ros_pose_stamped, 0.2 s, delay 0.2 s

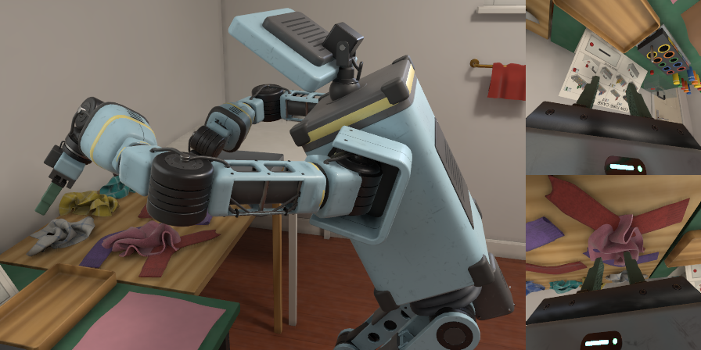R 565 -12 905, 46 3 -89, -11 99 -3, 37. L 664 370 1067, 54 29 -79, -46 89 1, 48. Base. Camera -48 1164 1489, 28 -89 -36, -96 -29 -2
right_pose: {position: {x: 0.5650, y: -0.0120, z: 0.9054}, orientation: {x: -0.059, y: 0.969, z: 0.000, w: 0.239}}
right_gripper: {position: 0.0366}
left_pose: {position: {x: 0.6644, y: 0.3699, z: 1.0675}, orientation: {x: -0.221, y: 0.920, z: 0.083, w: 0.312}}
left_gripper: {position: 0.0484}
base: {forward: 0.0000, left: 0.0000, turn_left: 0.000}

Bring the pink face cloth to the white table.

right_pose: {position: {x: 0.5520, y: 0.0099, z: 0.8718}, orientation: {x: 0.029, y: 0.946, z: -0.026, w: 0.321}}
right_gripper: {position: 0.0396}
left_pose: {position: {x: 0.6642, y: 0.3698, z: 1.0673}, orientation: {x: -0.221, y: 0.920, z: 0.083, w: 0.312}}
base: {forward: 0.0000, left: -0.0002, turn_left: 0.000}
